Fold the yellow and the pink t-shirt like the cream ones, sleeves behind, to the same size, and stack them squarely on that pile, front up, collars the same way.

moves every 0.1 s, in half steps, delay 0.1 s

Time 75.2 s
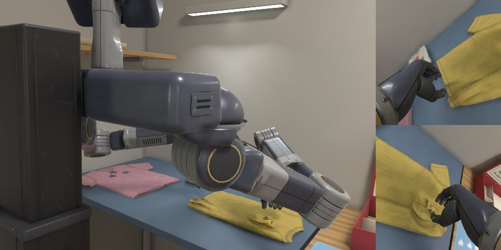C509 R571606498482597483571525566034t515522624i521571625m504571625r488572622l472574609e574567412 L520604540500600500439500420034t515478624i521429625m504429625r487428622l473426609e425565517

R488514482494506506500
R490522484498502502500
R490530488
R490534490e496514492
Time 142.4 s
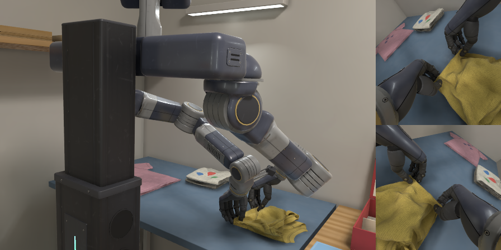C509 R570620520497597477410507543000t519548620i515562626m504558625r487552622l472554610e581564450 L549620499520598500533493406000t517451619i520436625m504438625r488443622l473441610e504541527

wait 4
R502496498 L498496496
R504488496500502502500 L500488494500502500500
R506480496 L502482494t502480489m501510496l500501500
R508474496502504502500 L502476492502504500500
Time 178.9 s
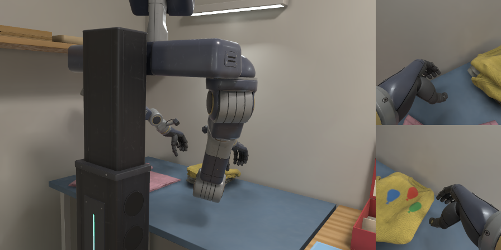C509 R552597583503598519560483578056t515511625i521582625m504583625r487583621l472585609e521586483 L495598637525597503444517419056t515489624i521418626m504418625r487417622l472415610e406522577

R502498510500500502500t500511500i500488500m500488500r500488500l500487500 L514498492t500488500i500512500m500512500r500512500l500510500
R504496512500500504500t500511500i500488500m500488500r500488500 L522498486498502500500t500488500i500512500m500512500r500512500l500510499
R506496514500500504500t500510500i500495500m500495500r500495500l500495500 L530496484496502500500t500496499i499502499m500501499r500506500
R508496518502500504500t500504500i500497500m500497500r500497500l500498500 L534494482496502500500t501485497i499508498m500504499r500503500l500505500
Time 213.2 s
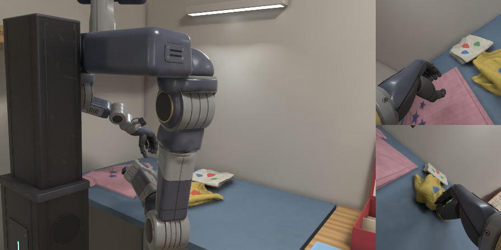C509 R489618533524592532556460573000t512551620i520558626m502560626r487551622l472553609e493594425 L465588587517598509440518422036t515478624i521427625m504428625r488427622l472425609e370520539

R486500476 L550496520500500502500e552496538
R486500476498500502500 L550496518500500504500e552498536
R486498478 L550496516e552500530
R490498482498500500500 L550496514500500502500e550502528
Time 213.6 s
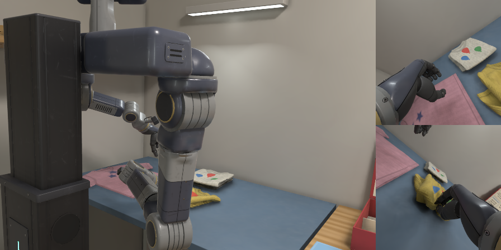C509 R486618528523592530557462573000t512551620i520559626m502560626r487551622l472553609e495594423 L477588591515598508440516422036t515478624i521427625m504428625r488427622l472425609e381520546

R492500486t507521488m502488495 L550496514500500502500e552502524
Rt506511495i501485494m502494497r500505500l500505501 L550498512500500502500e552500522
R500496496t504488502i501501498m502505499r500511500l499511501 L550498510500500502500
Rt503472504i501513499m502512499r500522501l500518500 L550498508500500504500
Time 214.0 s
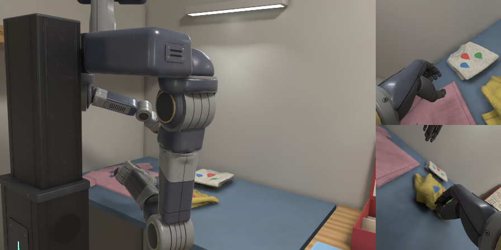C509 R484618526524593530557462573000t512551620i521559626m503560626r487553622l472555610e495595422 L488588595513599508439514422036t515478624i521427625m504428625r488427622l472425609e393520551

R500496498t503469505i499514499m501512499r501517500l501516499 L552500506
R500496500t501476503i500513500 L556502504500500504500
R500496500t500491501i500505500m500503500r500503499l501506499 L560504504498500504500
R502496498t500499500i500501500 L564506502498500502500e570504510
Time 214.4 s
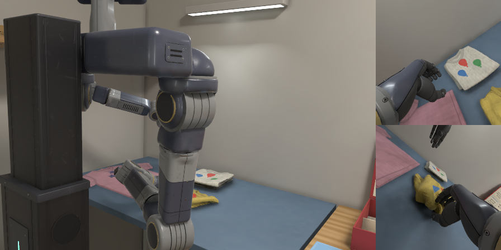C509 R484618526524593530557462573038t515520624i521573625m504573625r488572622l473573609e495595423 L500588597510599507439512422036t515478624i521427625m504428625r488427622l472425609e406521555

R502494496i500499500 L564510498500498504500
R496488492 L562512496500498504500
R490480484 L560512496500500504500
R484470480 L556514498500500504500
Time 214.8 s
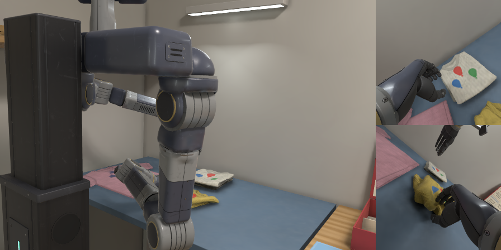C509 R484616525523593530557462573037t515521624i521573625m504573625r487572622l473575609e495594422 L514591597507600505439509421036t515478624i521427625m504428625r488427622l472425609e421523555

R484462478 L552518496500500504500
R488460482500500502500 L546518494500500502500e560512492
R496462488498500504500e488502502 L538520496500500502500
R506462492498498506500 L528522496500500502500
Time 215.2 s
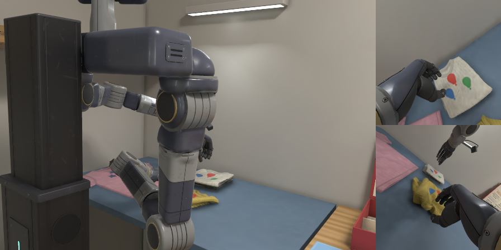C509 R481608522522593529557463573037t515521624i521572625m504573625r487572622l473575609e494595423 L525596597505600505439506421036t515478624i521427625m504428625r488427622l472425609e434526554

R514464494498498508500 L520524496498500502500
R526468492496498510500 L514532496498500502500
R534466490496498510500 L510538496
R544468492498498508500 L506536498
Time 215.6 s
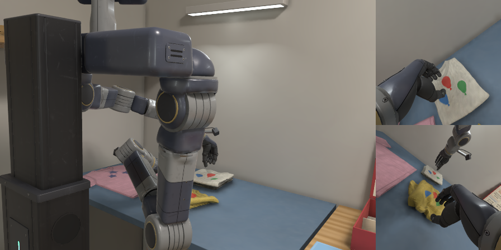C509 R485600520516595527558469575037t515521624i521572625m504573625r487572622l473575609e494595422 L529603597503600503439504421036t515478624i521427625m504428625r488427622l472425609e439531551

R548472494498498508500 L504532498500500500500
R544478496498500508500 L502524498
R534484498 L500516496
R518492500500500502500 L498506498
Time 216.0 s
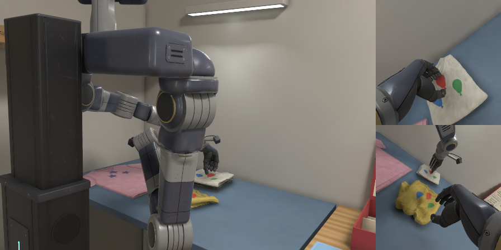C509 R495595520510596526559474576037t515521624i521572625m504573625r487573622l473575609e494595422 L530609597503600503439504421036t515478624i521427625m504428625r488427622l472425609e441535550

L498502498500500502500
hold
L500498496
hold
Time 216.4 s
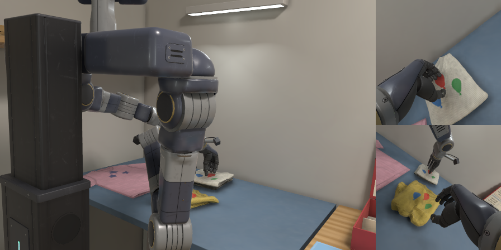C509 R496594520509596526559474576037t515521624i521572625m504573625r487573622l473575609e494595423 L530610597502600503439503421036t515478624i521427625m504428625r488427622l472425609e442535550

hold
hold
R498500498 L498496498
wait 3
L500500496
L500502496
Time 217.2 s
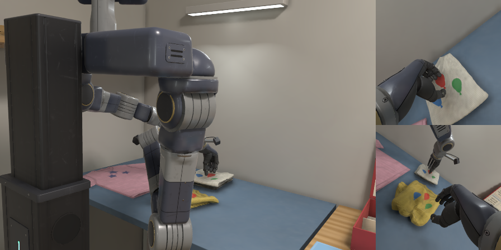C509 R496594520509596526559474576037t515521624i521572625m504573625r487573622l473575609e494595423 L530610597502600503439503421036t515478624i521427625m504428625r488427622l472425609e442535550

L500504498
L500504498
L498504498
L498504498
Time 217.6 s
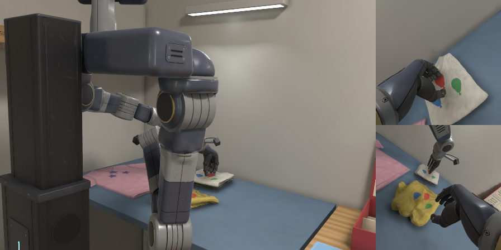C509 R496594520509596526559474576037t515521624i521572625m504573625r487573622l473575609e494595423 L530611597502600503439503421036t515478624i521427625m504428625r488427622l472425609e442535550

hold
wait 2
L500500498
hold
L500502496
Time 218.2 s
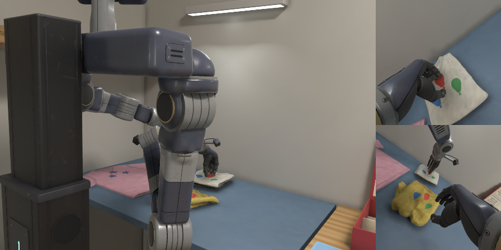C509 R496594520509596526559474576037t515521624i521572625m504573625r487573622l473575609e494595423 L530611597502600503439503421036t515479624i521427625m504428625r488427622l472425609e442536550

L500502498t501501500
L500502502
L500500504
L500500506
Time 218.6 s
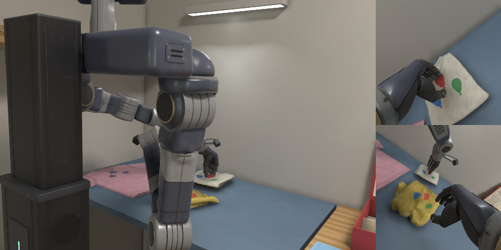C509 R496594520509596526559474576037t515521624i521572625m504573625r487573622l473575609e494595423 L530612598502600503439503421037t516480624i521427625m504428625r488427622l472425609e443536549

L500500508
L500500508t499499500
L502500508
L502502506t499498500
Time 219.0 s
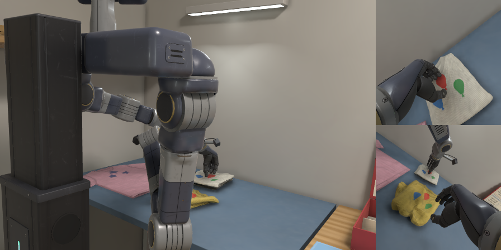C509 R496594520509596526559474576037t515521624i521572625m504573625r487573622l473575609e494595423 L531612600502600502439503421038t516480624i521427625m504428625r488427622l472425609e444537549

L500502504t499498500
L500502504
L500500504t499498500
L498502502
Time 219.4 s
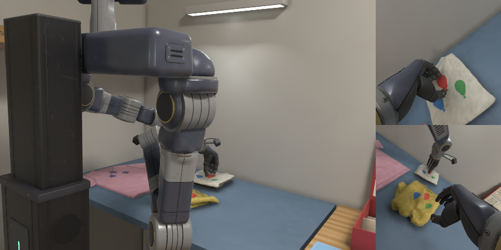C509 R496594520509596526559474576037t515521624i521572625m504573625r487573622l473575609e494595423 L531612601502600502439503421037t515479625i521427625m504428625r488427622l472425609e445538548

Lt499498500
hold
Lt499498500
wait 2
L498490494502500498500t499499499
L498482490504498496500
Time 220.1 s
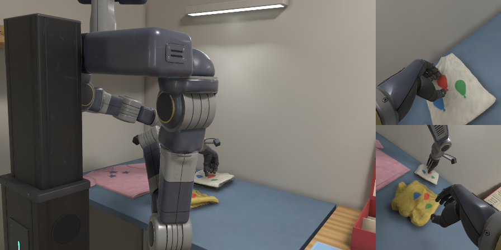C509 R496594520509596526559474576037t515521624i521572625m504573625r487573622l473575609e494595423 L531612601502600503439503421035t515478625i521427625m504428625r488427622l472425609e444537549

L496474486508496494500t500501500
L494470478510498494500
L494476470512496492500
L494486460514494492500t501501500
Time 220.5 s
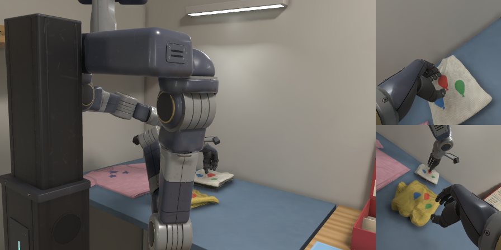C509 R496594520509596526559474576037t515521624i521572625m504573625r487573622l473575609e494595423 L530607598506599509441511420035t514478624i521427625m504428625r488427622l472425609e438533552

L492492452514494490500e482494508
L492494448514494490500
R500498498 L492494446514494490500
L494496442514494490500
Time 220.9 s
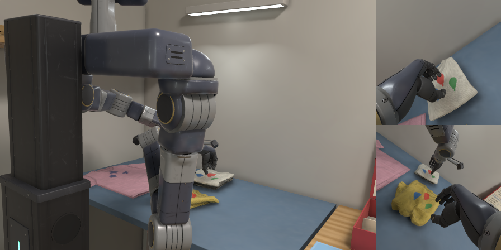C509 R496594520509596526559474576037t515521624i521572625m504573625r487573622l473575609e494595423 L529605588513597521446524420036t515479624i521427625m504428625r488427622l472425609e433534553

L494496446514492490500
L496498450514492490500e504520494
L496498460514494492500
L496502468514496492500
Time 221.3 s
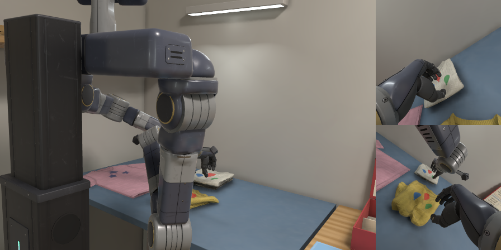C509 R496594520509596526559474576037t515521624i521572625m504573625r487573622l473575609e494595423 L528604577519593532453537420036t515479624i521427625m504428625r488427622l472425609e433538552

L498510478
L500518486
L500512494
L498504498500498500500
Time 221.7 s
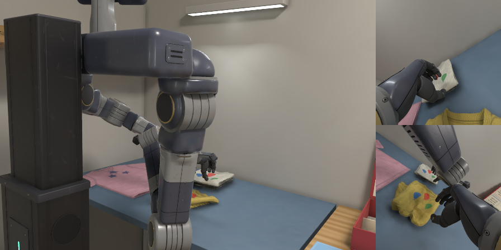C509 R496594520509596526559474576037t515521624i521572625m504573625r487573622l473575609e494595423 L527607574521591537455542421036t515479624i521427625m504428625r488427622l472425609e433542551

hold
hold
R516498488500500502500
R532496480500498502500 L500498498
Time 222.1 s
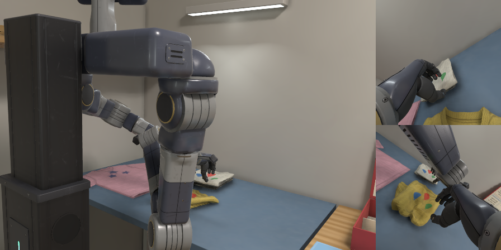C509 R496594520509596526559474576037t515521624i521572625m504573625r487573622l473575609e495595422 L527607574521591537456542421036t515479624i521427625m504428625r488427622l472425609e433542550

R538496480502498504500
R536496480
R536496482502500502500
R536496484502498504500
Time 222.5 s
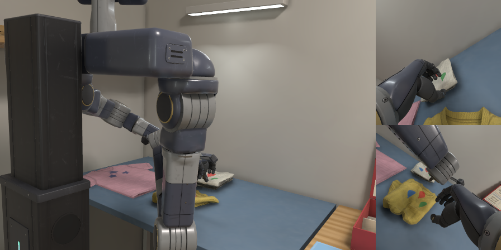C509 R505593515506596527559475577037t515521624i521572625m504573625r487573622l473575609e498595417 L527607574521591537456542421036t515479624i521427625m504428625r488427622l472425609e433542550

R538496486 L498508498
R536496488500500502500 L498518498
R536496488500500504500 L498522498500502500500
R536496490 L498522500e506506496
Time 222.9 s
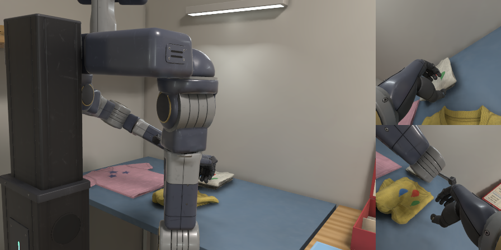C509 R513593513504596527559476577037t515521624i521572625m504573625r487573622l473575609e500595414 L527610574521591537455542421036t515479624i521427625m504428625r488427622l472425609e433544550

R536496492500500502500 L498522500
R536496494498500502500 L500520498
R538496496498500502500 L500512502
R538496496500500502500 L500506506
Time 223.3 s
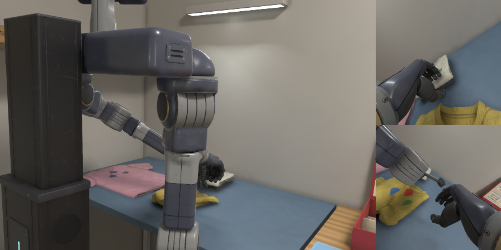C509 R521592512502596526559478577037t515521624i521572625m504573625r487573622l473575609e499595415 L527614574521590537455543422036t515479624i521427625m504427625r488427622l472425609e434546549

R538496498500500502500 L502504508
R538496502498500502500 L504502510
R540496504498500502500 L504500512
R540494504500500502500 L502500514
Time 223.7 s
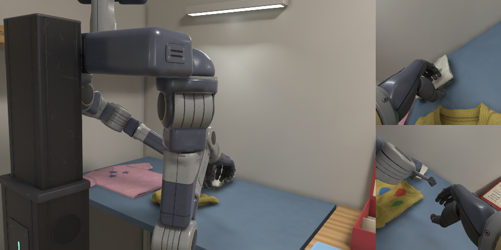C509 R530591512500597525560480578037t515521624i521572625m504573625r487573622l473575609e497595420 L528615576521591537455543421036t515479624i521427625m504428625r488427622l472425609e435546549

R540496504500500504500 L502500514
R540496506 L502500512m501499501
R540496508498500502500 L504498510
R538496510 L502498508
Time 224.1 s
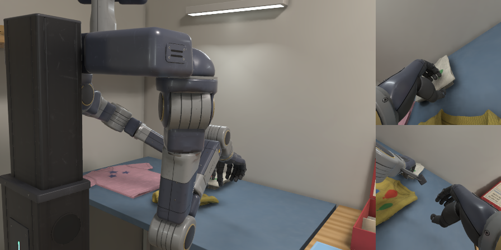C509 R540591514497597524560482578037t515521624i521572625m504573625r487573622l473575609e496594428 L529615580521591537455542421036t515479624i521427625m505428625r488427622l472425609e435546549

R522496506 Lm500499500
hold
R500498498500500500500 Lm499499500
L500500498
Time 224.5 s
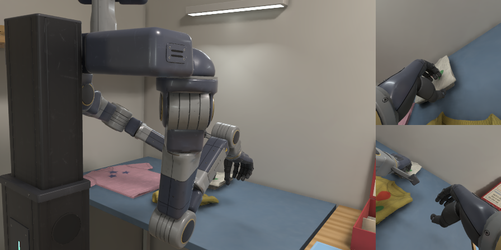C509 R543590515497597524560483578037t515521624i521572625m504573625r487573622l473575609e496593432 L529615580521591537455542421037t515479624i521427625m505427625r488427622l472425609e435546549

R498500498
Lm500501500
L500500502
L500500504
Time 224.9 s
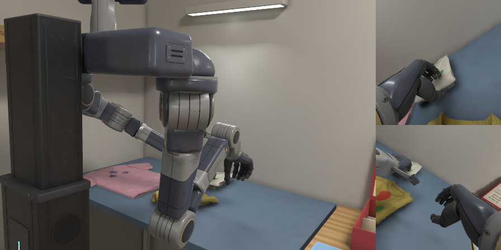C509 R543590515497597524560483578037t515521624i521572625m504573625r487573622l473575609e496593431 L529615580521591537455542421037t515479624i521427625m504427625r488427622l472425609e435546549

L500500504
R502500500 L500498504
R508502510500502502500 L498490502498502500500e500484506
R514502522500504502500 L496482498494504500500e492478510
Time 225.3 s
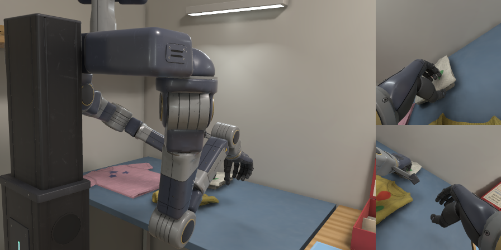C509 R543590515497597524560483578037t515521624i521572625m504573625r487573622l473575609e496593433 L529615581521591536455542421037t515479624i521427625m504427625r488427622l472425609e435544549

R520504536500506502500e492486548 L494472492490508500500
R522506546500506504500 L492466492488510502500
R522508554498508506500 L494470496486510502500
R524512556498510506500 L496478498486510502500
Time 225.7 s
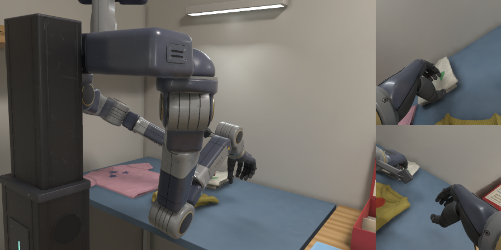C509 R548592525494597523564486575037t515521624i521572625m504573625r487573622l473575609e495589444 L528609580522593528450536421037t515479624i521427625m504428625r488427622l472425609e430538552

R518512558500508506500 L496482502484510502500
R514512556500508504500 L494484508484512502500
R508512556500510504500 L490486510486512502500
R504512554498510506500 L488490510486510502500
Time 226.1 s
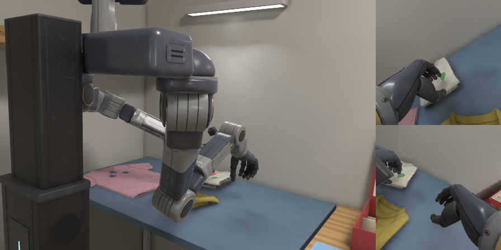C509 R552596540491597522570490570037t515521624i521572625m504573625r487573622l473575609e495584455 L526605581523597513442524423037t515479624i521427625m504428625r488427622l472425609e426532554

R500514552498508506500 L486490512484510502500
R498514550500508504500 L484490516484512502500e494452504
R496514548500508504500e500476532 L482492518484512502500e502450504
R492514546500506502500 L482494520486510502500
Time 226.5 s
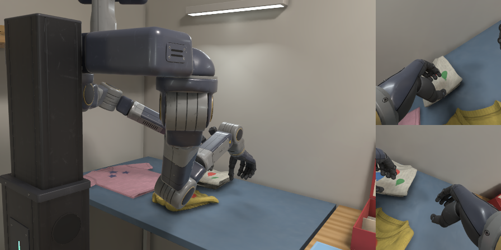C509 R551598550489597522574494566037t515521624i521572625m504573625r487573622l473575609e496578463 L523604584522598501435515425037t515479624i521427625m504428625r488427622l472425609e424522555

R484516544 L484494522486510500500e500482502
R480512542 L484492522488510500500e490508502
R480512532 L486498514490508502500
R484508520 L490500508492506502500
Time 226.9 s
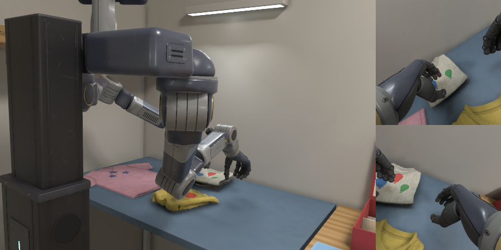C509 R548602560488597521576495565037t515521624i521572625m504573625r487573622l473575609e495575467 L520603589521597490430508429037t515479624i521427625m504428625r488427622l472425609e422522555

R492504508 L496498502496502500500
hold
hold
hold
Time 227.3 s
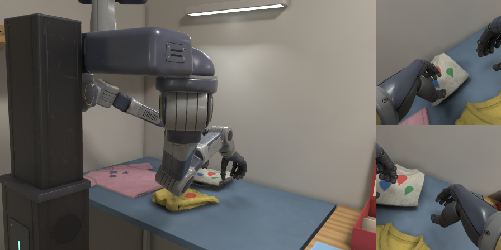C509 R546603563488597521576495565037t515521624i521572625m504573625r487573622l473575609e495575467 L519603590521597486429505430037t515479624i521427625m504428625r488427622l472425609e421524555

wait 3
R502498496
hold
hold
R500498498
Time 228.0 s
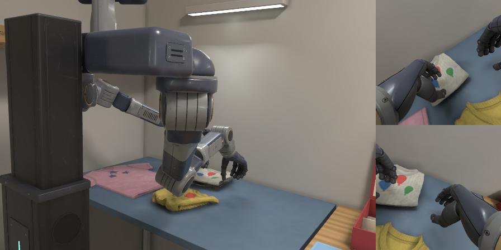C509 R546603563488597522576495565037t515521624i521572625m504573625r487573622l473575609e495575467 L519603590521597487429505430037t515479624i521427625m504428625r488427622l472425609e421524555

hold
B496500500
B483500500
B468500499
B456500499
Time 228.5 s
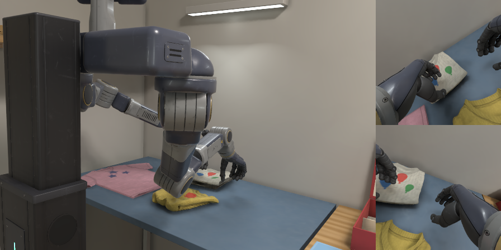C509 R542604556488597521576495565037t515521624i521572625m504573625r487573622l473575609e491575462 L514604583520597486429505430037t515479624i521427625m504428625r488427622l472425609e417523550

R494490488502500500500 B453500499
B459500499
B472500500
B489500500
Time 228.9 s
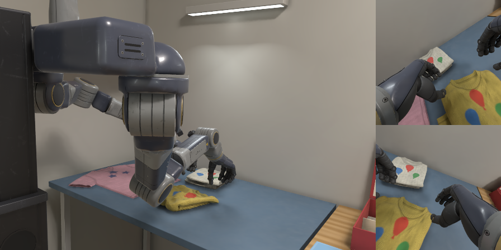C509 R531602541488597522576494565037t515521624i521572625m504573625r487573622l473575609e480575448 L503602569521597487429506430037t515479624i521427625m504428625r488427622l472425609e406524536

hold
hold
hold
hold
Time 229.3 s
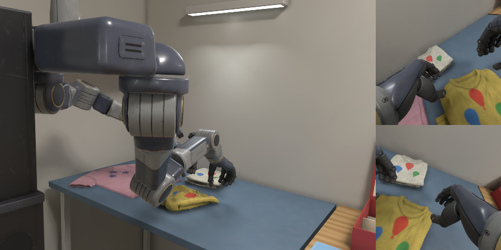C509 R533604543488597521576495565037t515521624i521572625m504573625r487573622l473575609e481575448 L505604571520597486429505430037t515479624i521427625m504428625r488427622l472425609e407524536

hold
R498496496
hold
hold
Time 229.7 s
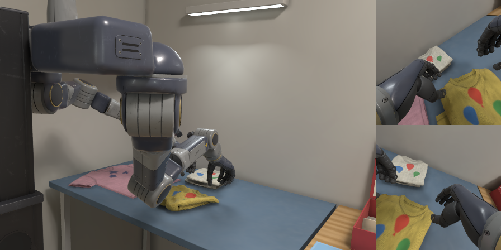C509 R532603542488597522576495565037t515521624i521572625m504573625r487573622l473575609e480575448 L504603570521597487429505430037t515479624i521427625m504428625r488427622l472425609e406524536

hold
R498504496 L498504496
R498512496 L498510496
R498520498 L498518496
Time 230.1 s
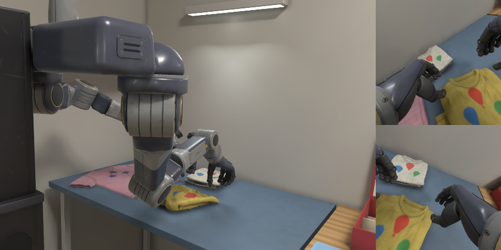C509 R531604542488597522576495565037t515521624i521572625m504573625r487573622l473575609e480575447 L504604570521597487429505430037t515479624i521427625m504428625r488427622l472425609e406525536

R500524498 L498524496
R500526498 L498526498
R500526498 L498526498
R498528498 L498526496
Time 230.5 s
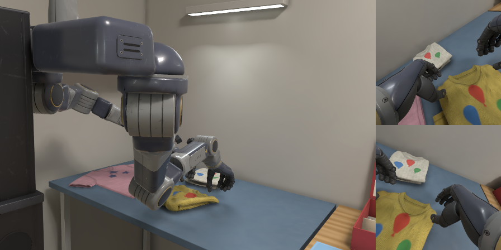C509 R531610543488597522576495565037t515521624i521572625m504573625r487573622l473575609e481576446 L504610570521597486429505430037t515479624i521427625m504428625r488427622l472425609e407529535

R498526498 L498526496
R498526498 L498526498
R498526498 L498524498e510516496
R498520498 L498520498
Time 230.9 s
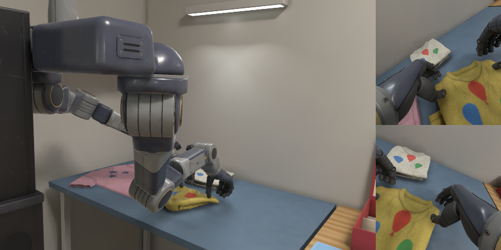C509 R531617543488597522576495565037t515521624i521572625m504573625r487573622l473575609e481577445 L503617570521597486429505430037t515479624i521427625m504428625r488427622l472425609e408533534

R500514498 L500514496
R500506498 L500506496
hold
hold
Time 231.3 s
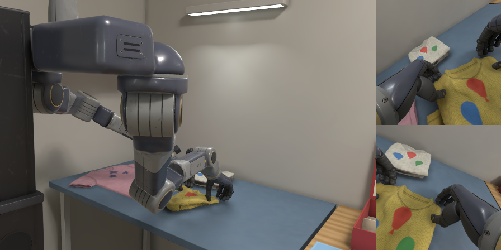C509 R531619543488597522576495565037t515521624i521572625m504573625r487573622l473575609e481577444 L503619570521597486429505430037t515479624i521427625m504428625r488427622l472425609e408535534

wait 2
R500500498 L500500496t499499500
R500502498t499501500 L502502496
R500502498 L502504496
R500502498 L502506494
R500502498 L502506494
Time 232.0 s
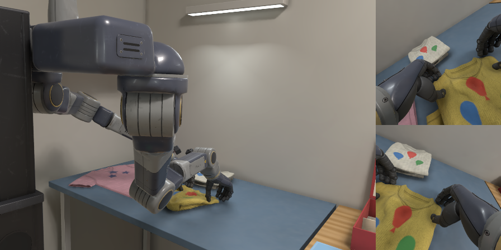C509 R531619543488597522576495565036t515521624i521572625m504573625r487573622l473575609e481577444 L503620570521597486429505430036t515478624i521427625m504428625r488427622l472425609e409535534

R500502498 L500506496
L500508496
R500504498
Lt500500501
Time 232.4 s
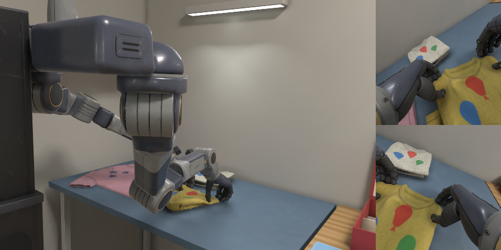C509 R531619543488597522576495565036t515522624i521572625m504573625r487573622l473575609e482577444 L503620570521597486429505430036t515478624i521427625m504428625r488427622l472425609e409536534

R500504500
R500504498t501502500r500495500l500494500 L500506494t501497500i499502500m500501500r500506500l500506500
R498506496t501508499i500496500m500498500 L498506492t501490498i499506499m500504499
R496506494t500501500i500499500m500500501 L496508492t502481495i499510498m500506498r500506500l500506500
R496504494t501511498i500494499m500497499r500498500 L496506492t502477493i500512497m500507498
